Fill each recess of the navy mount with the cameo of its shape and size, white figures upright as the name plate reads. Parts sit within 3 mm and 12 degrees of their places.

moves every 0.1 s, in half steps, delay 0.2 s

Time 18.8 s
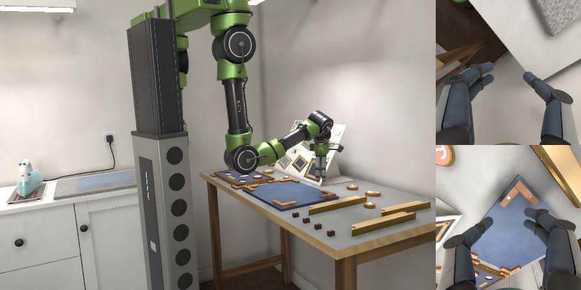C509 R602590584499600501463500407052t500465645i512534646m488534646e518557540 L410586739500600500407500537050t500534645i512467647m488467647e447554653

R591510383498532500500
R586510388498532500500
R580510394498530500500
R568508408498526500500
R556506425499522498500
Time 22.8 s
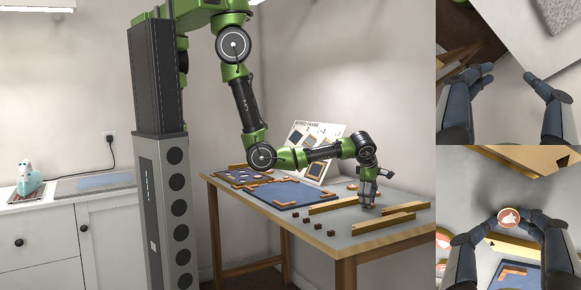C509 R632607547499600500432500427033t500474646i512525647m488523647e534555539 L410586739500600500407500537050t500534645i512467647m488467647e447554653

Rt500511497i500492498m500494498
Rm500493498
R500490500
R500476500
R496454501500496500500
R486432505500488500500
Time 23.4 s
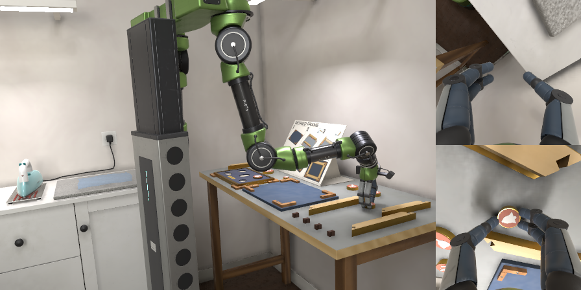C509 R632607547499600500432500427031t500476645i512525647m488522647e534555539 L410586739500600500407500537050t500534645i512467647m488467647e447554653

R468424513500470500500
R445430521500448500500
R429448530500432500500t500510497i500491497m500492497
R419468535500420500500t500511497i500490497m500491497
R417482537502416500500t500512496i500489497m500490497
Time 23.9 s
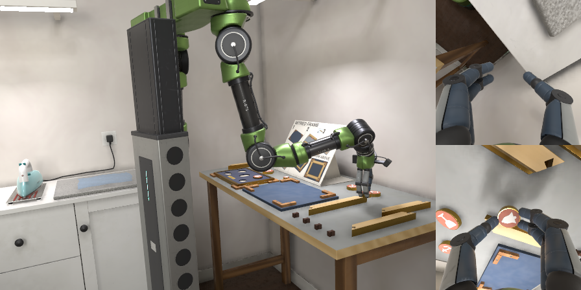C509 R628595549500600500441500419031t500476645i512525647m488522647e533555539 L410586739500600500407500537050t500534645i512467647m488467647e447554653

R416492539501414502500
R421494542502414500500
R427494546502414499500
R441494553502416490500
R460492568505420479500
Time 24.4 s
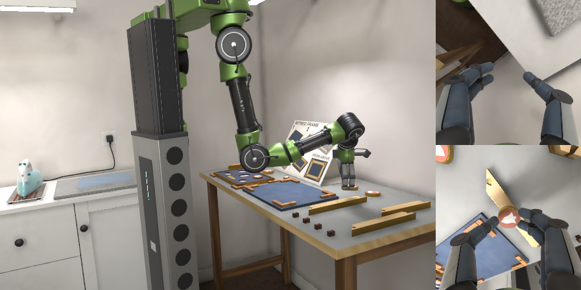C509 R612591556501600500492500400030t500476645i512525646m488522646e527556539 L410586739500600500407500537050t500534645i512467647m488467647e447554653

R475492582507422471500
R482492595507424465500
R485492599505424462500
R481494602503424462500
R477494601501424463500
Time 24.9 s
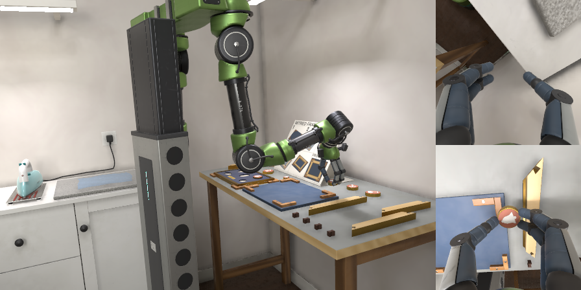C509 R605590570514599505545498411030t500476645i512525646m488522646e523557541 L410586739500600500407500537050t500534645i512467647m488467647e447554653

R472494602499424463500
R469494599497422462500
R465496598497422464500
R462496594495422464500
R461498591492424465500
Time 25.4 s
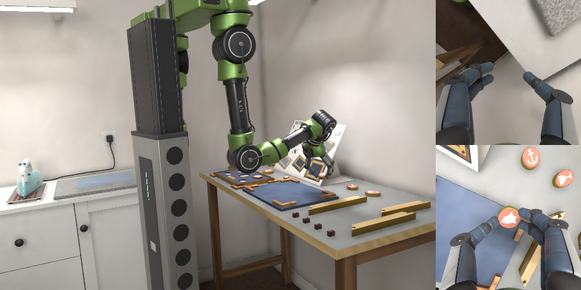C509 R601588591533593517581481445030t500476645i512525646m488522646e519557541 L410586739500600500407500537050t500534645i512467647m488467647e447554653

R458498586490424465500
R456498584490424465500
R455498580488424464500
R454496575488424464500
R453498571486424466500
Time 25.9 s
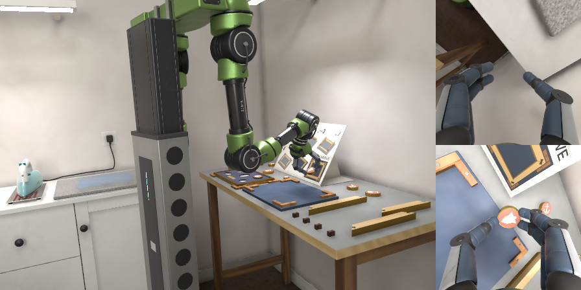C509 R593588610542585532590458493030t500476645i512525646m488522646e518557542 L410586739500600500407500537050t500534645i512467647m488467647e447554653

R454498567486424466500
R453498563484424467500
R452498560482424467500
R449498555479424468500
R448500553479424468500
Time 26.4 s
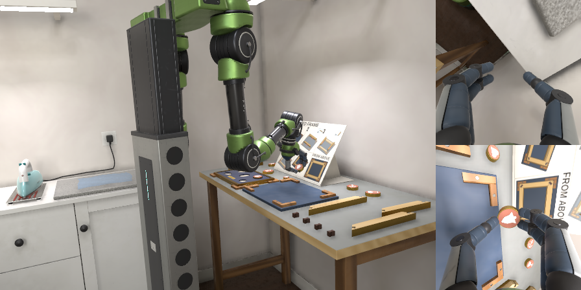C509 R584588624541578547569440540030t500476645i512525646m488522646e518557543 L410586739500600500407500537050t500534645i512467647m488467647e447554653

R447500548477424469500
R446502544475424469500
R443502539472424470500
R441502537472426472500
R440502534469426474500
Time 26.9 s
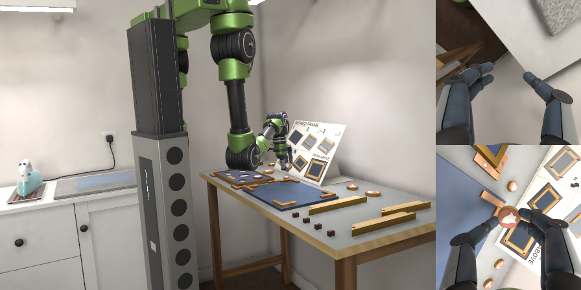C509 R574588635532578554525438575030t500476645i512525646m488522646e519557546 L410586739500600500407500537050t500534645i512467647m488467647e447555653

R436502531469426476500
R433502529467426477500
R432502526465426477500
R428502525464426479500
R424504522462426480500
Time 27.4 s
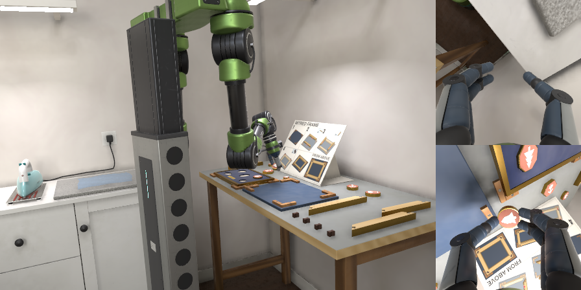C509 R562589642519584550473455585030t500476645i512525646m488522646e519557550 L410586739500600500407500537050t500534645i512467647m488467647e447555653

R421504519461426484500
R418504516460426488500
R415504512459426490500
R413504509458428494500
R412506505455428497500
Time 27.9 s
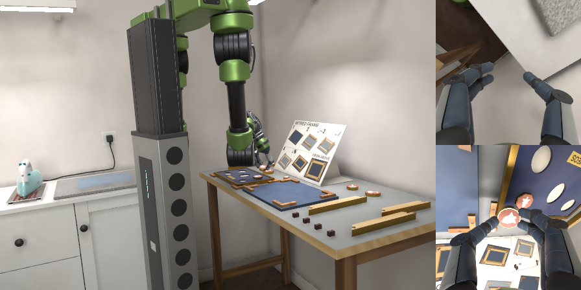C509 R547590647509594534429482568030t500476645i512525646m488522646e518556556 L410586739500600500407500537050t500534645i512467647m488467647e447555652

R415506501454428501500
R421506509461428500500
R436506525471428501500
R451504537484434500500
R465502543492442500500
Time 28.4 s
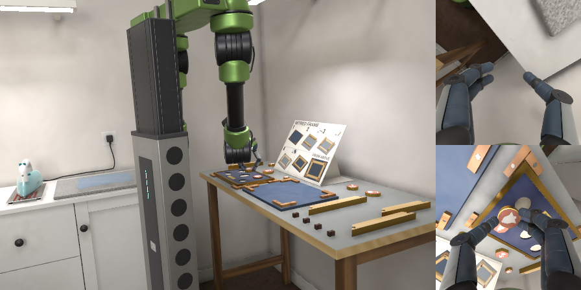C509 R530591648501600508404499528030t500476645i512525646m488522646e515554564 L410586739500600500407500537050t500534645i512467647m488467647e447555652

R476502537498456501500
R484500529500468502500
R489500518502480500500
hold
hold
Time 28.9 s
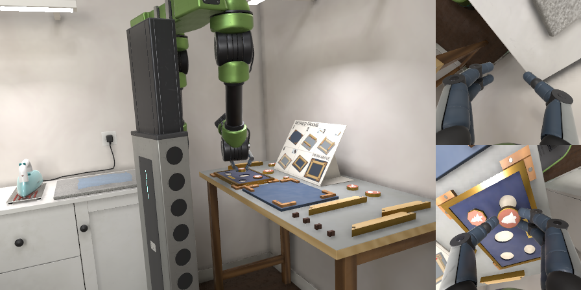C509 R523592655500600499400500492030t500476645i512525646m488522646e513552569 L410586739500600500407500537050t500534645i512467647m488467647e447555652

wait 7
R501498496
hold
hold
hold
R504522484
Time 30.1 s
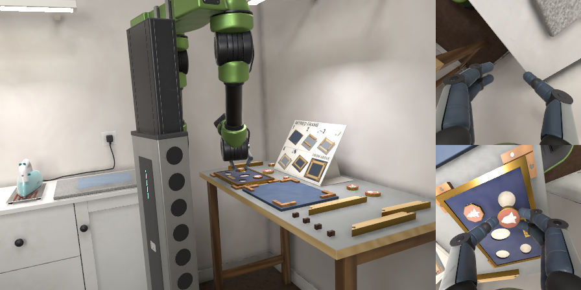C509 R522592656500600500401500487030t500476645i512525646m488522646e512552569 L410586739500600500407500537050t500534645i512467647m488467647e447555652

R509546473500498500500
R509558471
R505552479
R503540488
R500528494
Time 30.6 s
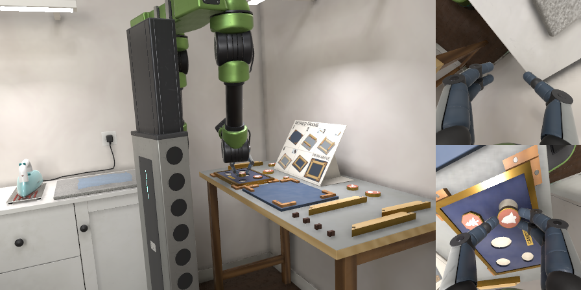C509 R523599653500600500401500486030t500476645i512525646m488522646e513554566 L410586739500600500407500537050t500534645i512467647m488467647e447555652

hold
hold
hold
R501500496
hold
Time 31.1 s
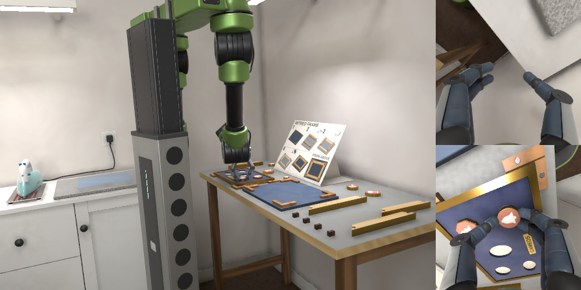C509 R523603652500600500401500486030t500476645i512525646m488522646e513554564 L410586739500600500407500537050t500534645i512467647m488467647e447555652

hold
R500500498t500509498i500491498m500492498
Rt500503499i500497499m500497499
Rt500499500i500501500m500501500
R499498498t500498500i500502500m500502500
R499494498t500497500i500503500m500503500
R499488498t500496500i500504500m500504500
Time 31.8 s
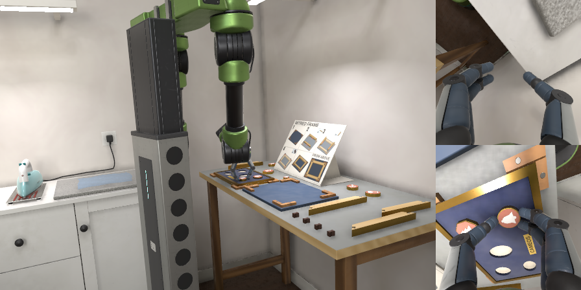C509 R523603652500600500401500486033t500474645i512526646m488523646e513554564 L410586739500600500407500537050t500534645i512467647m488467647e447555652

R499476498t500490500i500510500m500512500
R503464497t500492500i500507500m500510500
R515450489500506500500
R532442479500514500500i500502500
R554446466500522500500
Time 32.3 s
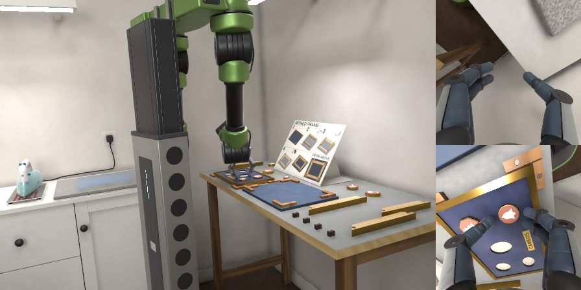C509 R524600652500600500401500486051t500465645i512534646m488533647e513554564 L410586739500600500407500537050t500534645i512467647m488467647e447555652

R573460454500530500500
R593474443500538500500
R610484433500544500500
R619488427500548500500
R624492424498550500500
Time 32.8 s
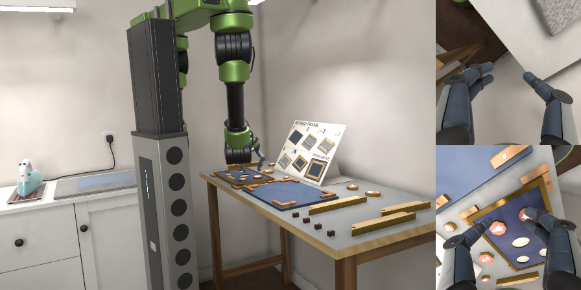C509 R536591645500600501400500504053t500464645i512535646m488535646e515555562 L410586739500600500407500537050t500534645i512467647m488467647e447555652

R624492424498552500500
R626492424498552500500
R627492422499552498500
R627494422499552498500
R627494422499552498500
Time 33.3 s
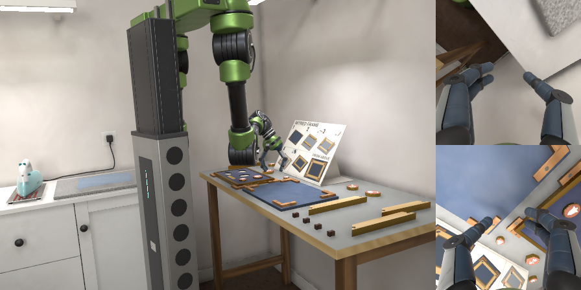C509 R561590631499600500407499537053t500464645i512535646m488535646e520555558 L410586739500600500407500537050t500534645i512467647m488467647e447555652

R626496424500552498500
R626496424500552498500
R628498425500552498500
R628500425499552498500
R628500425499550498500
